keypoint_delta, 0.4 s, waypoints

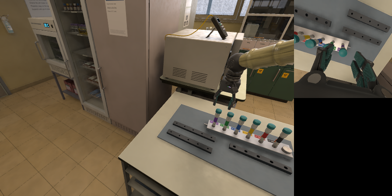R 418 448 613, 1 100 1, -87 0 50, 62. Base. Camera 672, 0 56 83, 100 0 0

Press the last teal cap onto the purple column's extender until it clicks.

R498478492515500490484500508 B500500500
